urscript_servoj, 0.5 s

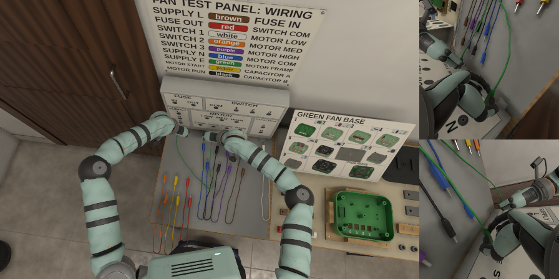R joints 90 31 -75 69 95 -43 -32, 655 43 54, 50 0 -87, 0 100 0, 1, tips 15 29 91, 17 47 92, 5 38 53. L joints 110 51 -115 75 135 -43 -59, 654 189 51, 38 32 -87, 0 94 35, 1, tips 14 -29 90, 17 -48 91, 5 -38 52. Torso joints 176. Base. Camera 223 -11 1146, 35 5 -93, 14 -99 0
servoj([1.5691, 0.5381, -1.3054, 1.2039, 1.6551, -0.7502, -0.5669]) # right
rq_move(251) # right
set_thumb([0.015, 0.029, 0.091]) # right
set_index([0.017, 0.047, 0.092]) # right
set_middle([0.005, 0.038, 0.053]) # right
servoj([1.9205, 0.8932, -2.0046, 1.3046, 2.3547, -0.7539, -1.0261]) # left
rq_move(251) # left
set_thumb([0.014, -0.029, 0.090]) # left
set_index([0.017, -0.048, 0.091]) # left
set_middle([0.005, -0.038, 0.052]) # left
set_torso([0.176])
set_base([0.000, 0.000, 0.0000])

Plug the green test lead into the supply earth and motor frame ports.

servoj([1.5672, 0.5101, -1.2854, 1.1378, 1.6951, -0.7620, -0.6313]) # right
rq_move(254) # right
set_thumb([0.016, 0.039, 0.086]) # right
set_index([0.017, 0.038, 0.087]) # right
servoj([1.8976, 0.8679, -1.9764, 1.2396, 2.3797, -0.7883, -1.0509]) # left
rq_move(255) # left
set_thumb([0.015, -0.036, 0.086]) # left
set_index([0.018, -0.041, 0.087]) # left
set_base([0.000, 0.000, 0.0001])
